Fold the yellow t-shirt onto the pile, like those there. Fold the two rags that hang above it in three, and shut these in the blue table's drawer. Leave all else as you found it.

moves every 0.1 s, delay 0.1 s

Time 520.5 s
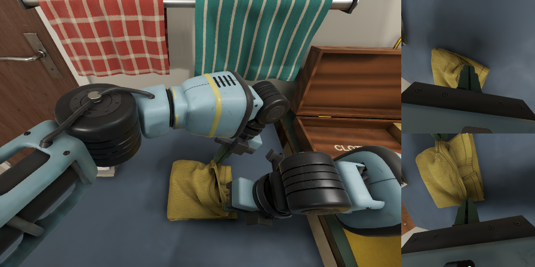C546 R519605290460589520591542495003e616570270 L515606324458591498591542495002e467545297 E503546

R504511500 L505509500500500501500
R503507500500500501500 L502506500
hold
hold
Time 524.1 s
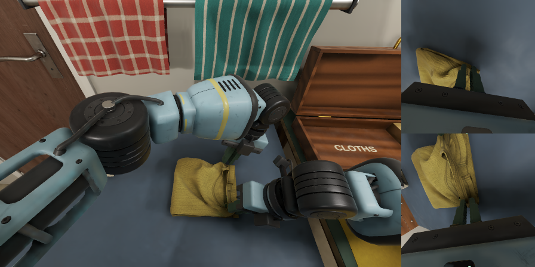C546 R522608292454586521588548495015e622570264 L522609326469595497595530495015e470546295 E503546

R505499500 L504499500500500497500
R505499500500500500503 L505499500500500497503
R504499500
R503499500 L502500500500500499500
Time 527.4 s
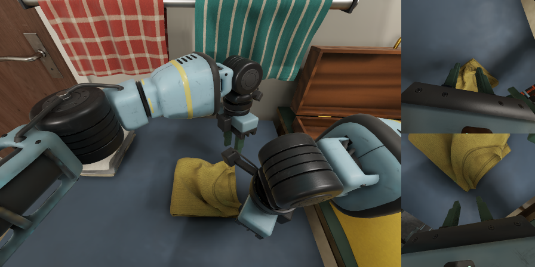C546 R527598286497599514551489585038e604552284 L525598330504599485541485410039e455546300 E503546

R492499498503486493504 L495500502497515495500
R491499498502486493500 L495499502497515495500
R490499499502485493505 L494500501498514496503
R489499499503485493500e479489510 L493500501498514496500
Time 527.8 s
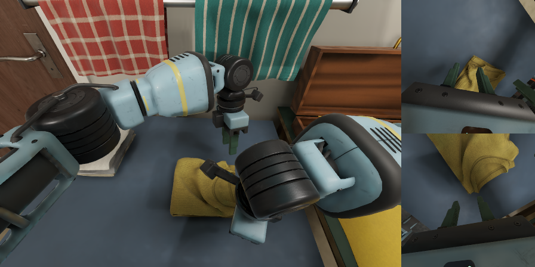C546 R523598285504598518529481594043e596550288 L522598330507598480518479404043e453547300 E503546

R488499498503486494500e478484509 L493499502497514496500
R488499498502488494500e479485508 L493499502498513496500
R489500499501489495500e480484506 L494500501498511496500
R491500499501491496500e486484505 L495500501499508497500
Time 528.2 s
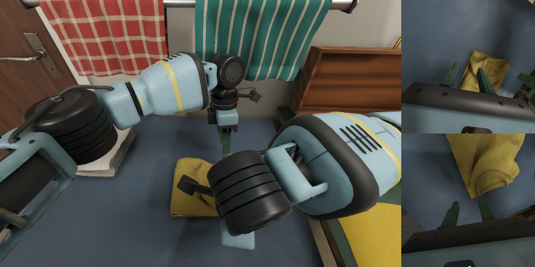C546 R517598285510597523509476597043e586543292 L519598331509596475497475403043e451548301 E503546

R494500499501494497500e488487503 L496500501499506499500
Re494493501
hold
L500501500500500500500
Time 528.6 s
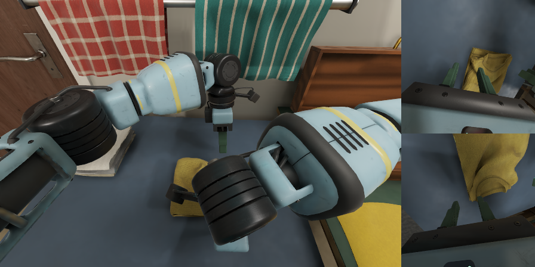C546 R516598284511596525503475597043e583540293 L518598331508596474492474404043e451548301 E503546

hold
hold
R501500501500502501500 L501500499500502500500
R502500501500505502500 L502500498500505499500
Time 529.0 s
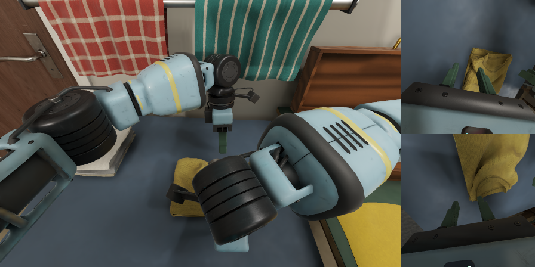C546 R516598284511596525504475597043e584540293 L518598331508596474491474404043e451548301 E503546

R503500501500508503500 L503500497500508499500
R504500501499510503503 L504500497501510499503
R504500502499513504500 L505500496501512499500
R504501502499515505500 L505500495501514499500
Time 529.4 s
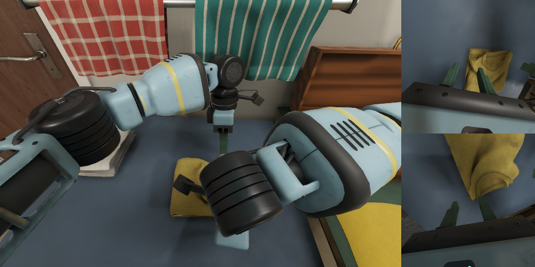C546 R518598285509597522523477594046e587541292 L520598329505596473473475407046e454548300 E503546

R505501502499515505500 L504500495501515499500
R505501503499515504500 L504501495500515499500
R504501503499515504500 L503501496500515499500
R503501502499515505503 L503501496501515499500
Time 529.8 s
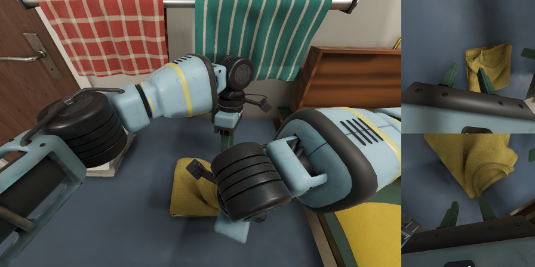C546 R520599286507598518546481587046e591544290 L522598328500596473452477415046e457548300 E503546

R502501502500515505500 L503501496501515499503
R503501502500515505500 L502501496501515499500e503497499
R503501502499515505500 L502502496500514499500e504497499
R502502502499515505500 L502502496500514499500
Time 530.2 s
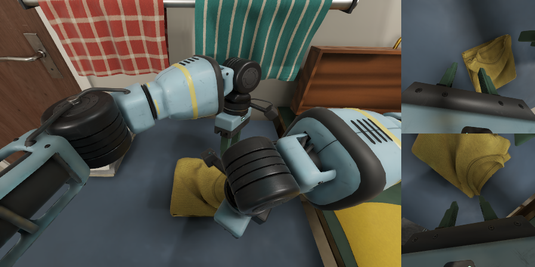C546 R521599287503599516564486575049e595546289 L523599326497597475436478427049e459547299 E503546

R501502503499515505500e507501497 L502501496501515499500
R501502503499515505503 L501501497501515499500
R501502502499515504500 L501502497500515499500
R501502502499515504500 L501503497500515498503
